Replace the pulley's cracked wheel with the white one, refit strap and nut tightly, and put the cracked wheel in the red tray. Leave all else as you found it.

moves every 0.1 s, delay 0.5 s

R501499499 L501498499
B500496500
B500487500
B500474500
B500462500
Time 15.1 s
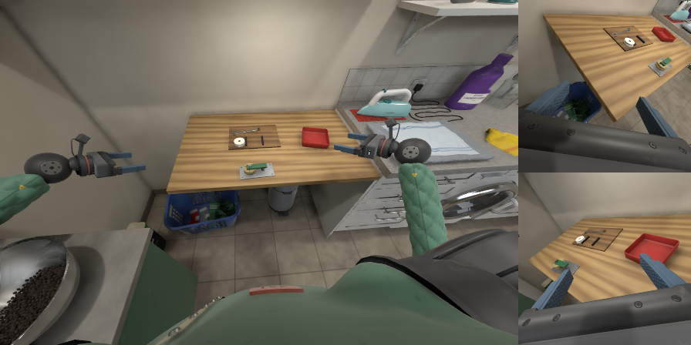C550 R581613385431533564570510570110e633665247 L381622365556552564578491438110e311594209

B500452501
B500445501
B500442500
B500444500
B500446500
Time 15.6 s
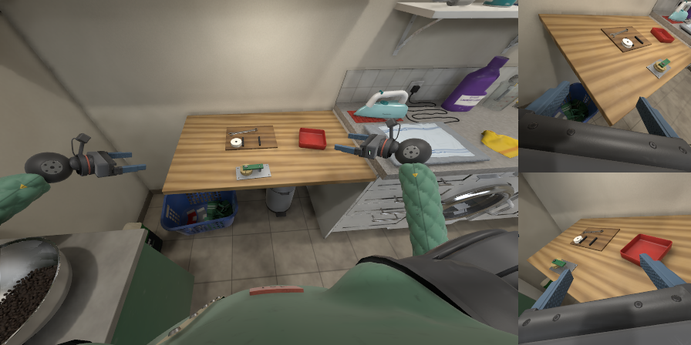C550 R582612386431533565570510570110e634665246 L383622365557552564578491438110e312594210

B500453500
B500463500
B500474500
B500488500
hold
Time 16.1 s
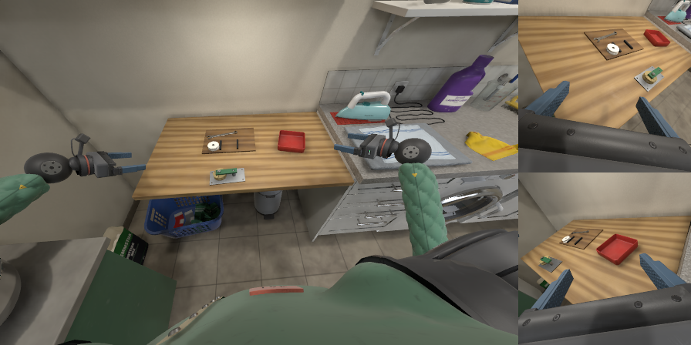C550 R580613385431533564570510570110e632665246 L381622364556552564578491438110e310594209

hold
hold
hold
hold
hold
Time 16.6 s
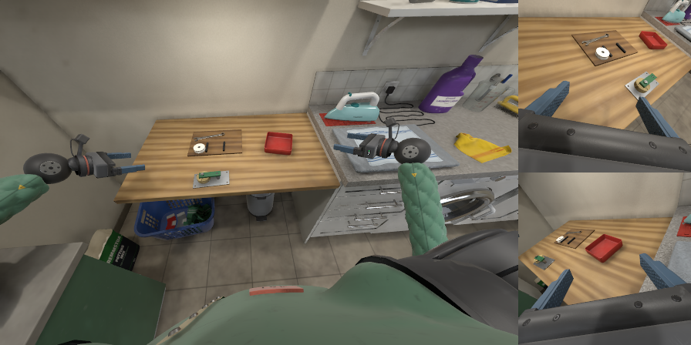C550 R579613385431532564570510570110e631665246 L380622364556552564578491438110e309594208

hold
hold
R492495494499496499460
R483492489498492498460
R474488483497488498460
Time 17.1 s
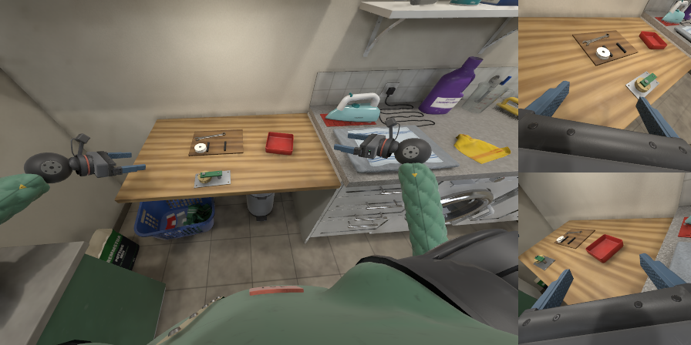C550 R581613385431533564570510570110e633665247 L381622365556552564578491438110e311594209

R468484479496484498460
R464482476496482497470
R462482475496481496500
R463483475495482496500e516483536
R466484476495483497500e513483536
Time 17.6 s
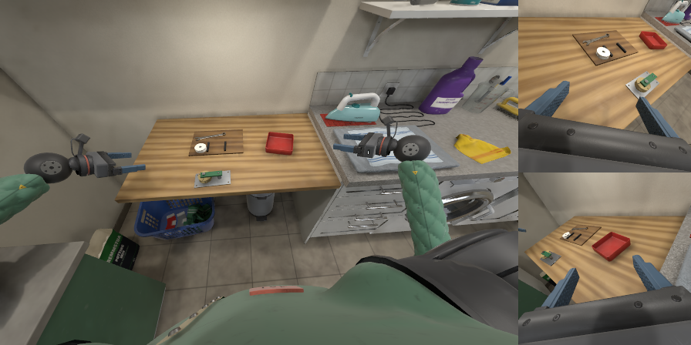C550 R575611382427535558565510575078e636663248 L381622365556552564578491438110e311594209

R473486481497486498500
R481489486498489499500
R491494492
hold
hold
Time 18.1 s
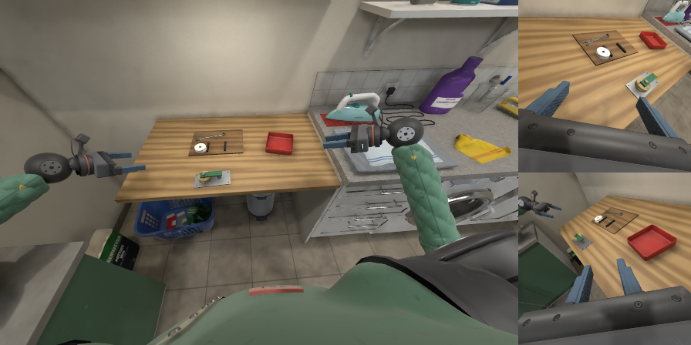C550 R556602370415544529539514591040e646655262 L381622364556552564578491438110e311594209

R501498499500500500500
hold
R501499499
R500499499
R498499500
R496499502
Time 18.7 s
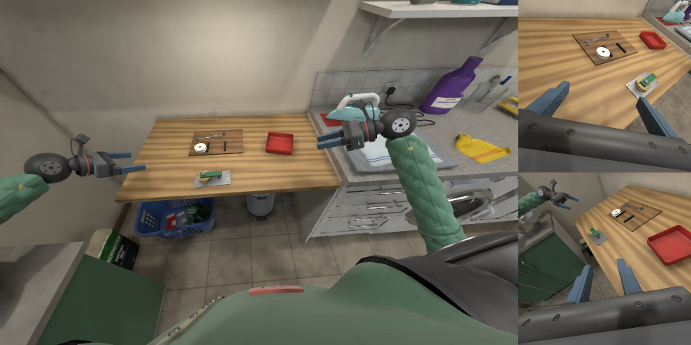C550 R549599365413546517527516595040e649650271 L381622364556552564578491438110e311594209

R493499503501499500500
R490498504502499500500
R487498504502500500500e500496514
R484497505502500499500e501494517
R482497506502500499500e499495520
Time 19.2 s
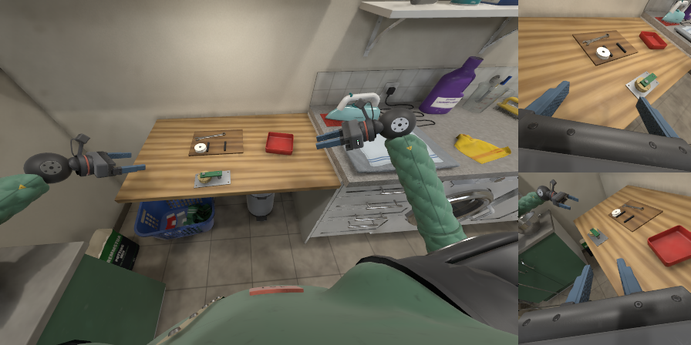C550 R548599365413546517527516595040e649650271 L381622364556552564578491438110e311594209

R480497506503500500500e498495521
R477497506504500500500e498494522
R476496507504499500500e497493524
R474497507504499499500e497491526
R473497505504500499500e498490526
